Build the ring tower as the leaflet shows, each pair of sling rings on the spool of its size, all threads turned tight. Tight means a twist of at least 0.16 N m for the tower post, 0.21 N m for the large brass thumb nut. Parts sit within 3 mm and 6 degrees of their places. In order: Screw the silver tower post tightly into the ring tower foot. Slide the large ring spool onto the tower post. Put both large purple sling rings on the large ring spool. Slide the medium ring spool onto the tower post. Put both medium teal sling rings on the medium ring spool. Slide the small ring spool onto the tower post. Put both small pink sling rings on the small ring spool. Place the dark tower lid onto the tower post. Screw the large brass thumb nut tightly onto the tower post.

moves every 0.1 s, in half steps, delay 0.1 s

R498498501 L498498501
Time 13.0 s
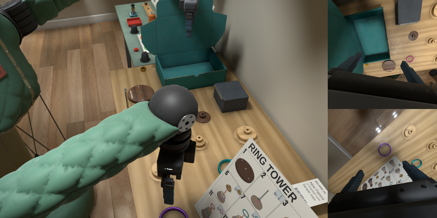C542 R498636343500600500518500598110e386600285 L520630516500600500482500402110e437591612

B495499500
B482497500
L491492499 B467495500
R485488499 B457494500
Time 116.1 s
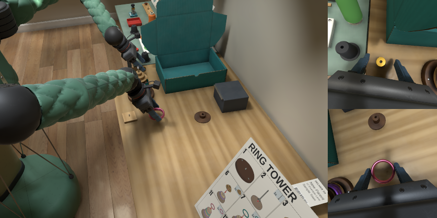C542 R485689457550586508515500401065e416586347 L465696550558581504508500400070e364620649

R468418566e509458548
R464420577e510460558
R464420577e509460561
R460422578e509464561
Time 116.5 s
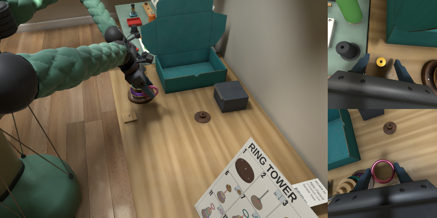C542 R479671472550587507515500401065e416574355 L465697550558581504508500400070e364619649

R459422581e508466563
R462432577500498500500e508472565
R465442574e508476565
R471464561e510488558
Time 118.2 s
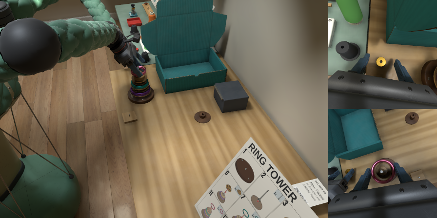C542 R466669499549587508515500401065e421569380 L465696550558581504508500400070e365620648

R497512499
R497526499
R497530499501500502500
R497524499501500502516
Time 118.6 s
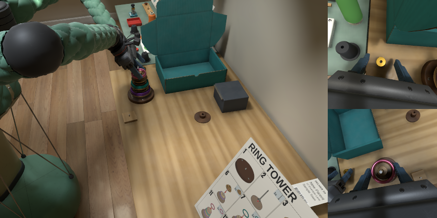C542 R466673499549587508515500401065e422572381 L465696550558581504508500400070e365620648

R497512499
hold
hold
hold
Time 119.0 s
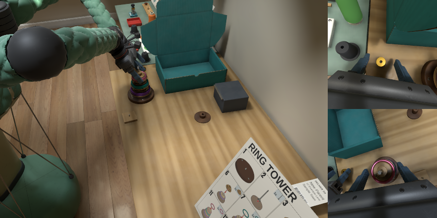C542 R466675499549587508515500401081e423574381 L465696550558581504508500400070e365620648

hold
R488474496e497488503
R479450495
R469440492
R469448490
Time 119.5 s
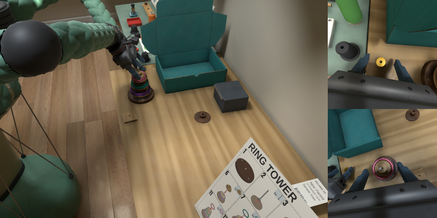C542 R463669499549587508515500401081e422570380 L465696550558581504508500400070e365619648

R493468492
R526488491
R561508487e509522507
R583520483
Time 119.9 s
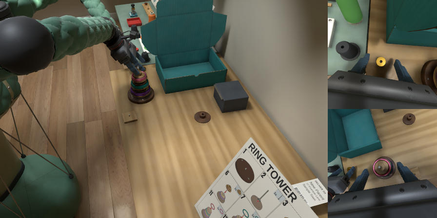C542 R465664497548587508515500401081e420567377 L465696550558581504508500400070e365619648

R600526471499502498500
R605526456e516548490
R604524442e510544481
R601524432499500498489e508546476
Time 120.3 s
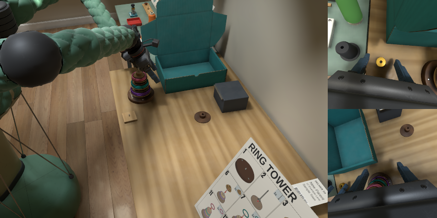C542 R487670490549587507514500401081e422574375 L465696550558581504508500400070e365619648

R598528429e511554477
R596530430e510552481
R597530432502500499500e511552488
R599526431e513556495
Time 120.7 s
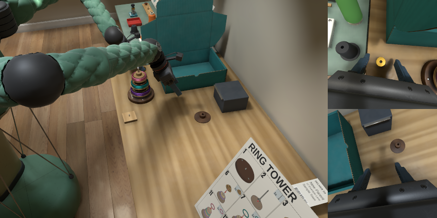C542 R509677475549587507515499401070e423582369 L465696550558581504508500400070e365619648

R594526435e513556500
R587532439
R565540456
R540550469
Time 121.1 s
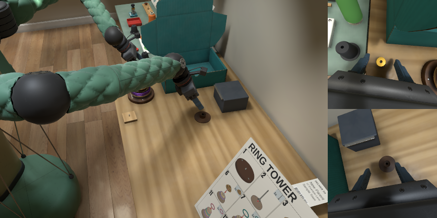C542 R529685462548587507515500401070e425592366 L465696550558581504508500400070e364619649

R518546485
R506536494
R499516498
R497504499499500498500
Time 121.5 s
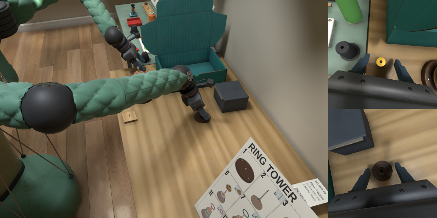C542 R534694459549587507515500401070e426600367 L465696550558581504508500400070e364619649

hold
hold
R498506505
R497516510502500499467
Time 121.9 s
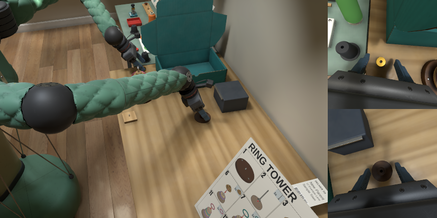C542 R534695459549587507515500401070e426601367 L465696550558581504508500400070e364619649

R496522508
R497520503
R497510499
R497500499
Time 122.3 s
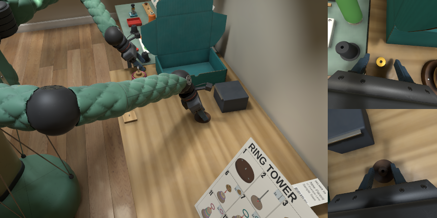C542 R534700461549587508515500401037e427604369 L465696550558581504508500400070e364619649

R497496499
R497496499500500500463
hold
hold
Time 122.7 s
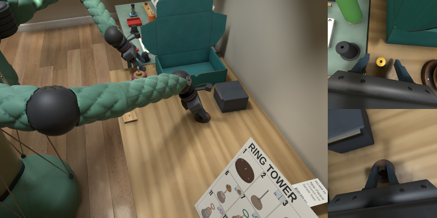C542 R534700461549587508515500401025e427604369 L465696550558581504508500400070e364619649

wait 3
R496470499e502492512
R492442503
R474420511
R453414523
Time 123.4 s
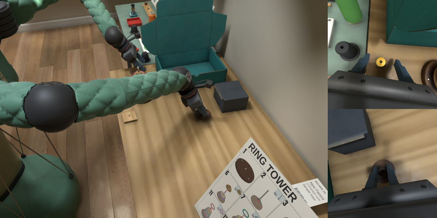C542 R533694461549587508515500401025e426600368 L465696550558581504508500400070e364619649

R427420539
R405438551e493450511
R399448555e493452517
R396444558e494456519
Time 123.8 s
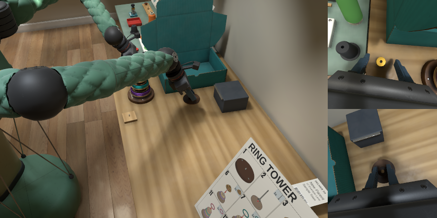C542 R519678469550586507515500401025e423587366 L465696550558581504508500400070e364619649

R399442555e493456522
R401440555
R398442553
R399444555e494460532
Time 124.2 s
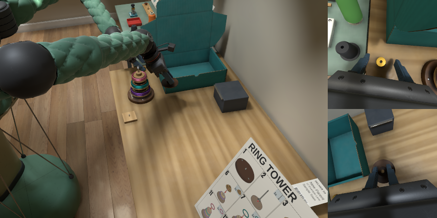C542 R497666481550586508515500401025e420574368 L465696550558581504508500400070e364620649

R401446556498498501500e494458538
R405450555e495464540
R417464547e498478537
R434484536e502490535
